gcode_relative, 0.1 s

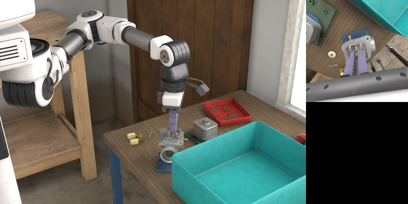R 598 -126 128, -2 0 -100, -67 -74 1, 7. Base. Camera 25 -997 758, 44 76 -47, 86 -52 -3

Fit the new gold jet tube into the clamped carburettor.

G91 G1 X0.3 Y-0.4 Z-2.1 A0.0 B0.0 C0.0 S4.5
